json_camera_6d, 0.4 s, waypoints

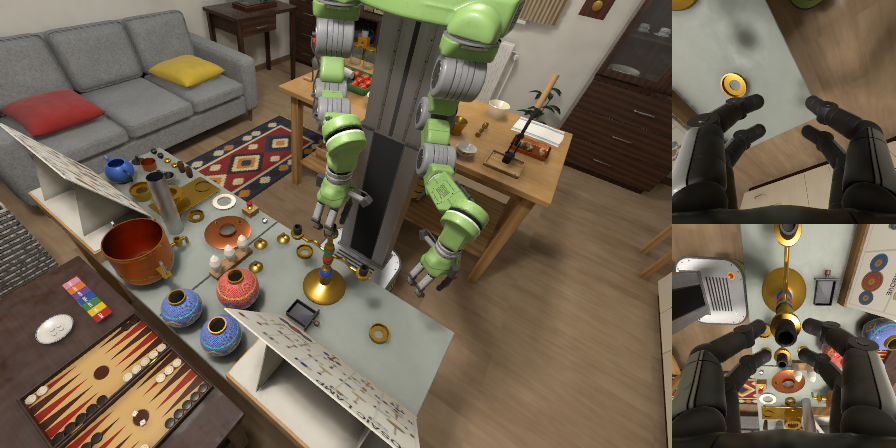R -12 -3 813, -11 68 72, -51 58 -63, 36, tips 18 -25 146, 18 27 147, -18 24 146, -18 -23 146. L 246 164 846, -10 68 72, 91 -23 35, 42, tips 18 29 146, 18 -29 147, -18 -29 147, -18 29 147. Base. Camera 883, 10 -68 -72
{"right": {"position": [-0.012, -0.003, 0.813], "rotation": [0.851, 0.442, -0.282, -0.512, 0.584, -0.630], "gripper": 0.036, "thumb": [0.018, -0.025, 0.146], "index": [0.018, 0.027, 0.147], "middle": [-0.018, 0.024, 0.146], "ring": [-0.018, -0.023, 0.146]}, "left": {"position": [0.246, 0.164, 0.846], "rotation": [-0.403, -0.692, 0.599, 0.910, -0.230, 0.346], "gripper": 0.042, "thumb": [0.018, 0.029, 0.146], "index": [0.018, -0.029, 0.147], "middle": [-0.018, -0.029, 0.147], "ring": [-0.018, 0.029, 0.147]}, "base": [0.000, 0.000, 0.000]}

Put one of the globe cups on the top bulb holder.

{"right": {"position": [-0.060, -0.024, 0.826], "rotation": [0.973, 0.232, 0.002, -0.166, 0.703, -0.691], "gripper": 0.070, "thumb": [0.018, -0.043, 0.146], "index": [0.018, 0.043, 0.147], "middle": [-0.018, 0.043, 0.146], "ring": [-0.018, -0.043, 0.146]}, "left": {"position": [0.245, 0.164, 0.846], "rotation": [-0.403, -0.693, 0.598, 0.910, -0.230, 0.346], "gripper": 0.042, "thumb": [0.018, 0.029, 0.146], "index": [0.018, -0.029, 0.147], "middle": [-0.018, -0.029, 0.147], "ring": [-0.018, 0.029, 0.147]}, "base": [0.000, 0.000, 0.000]}
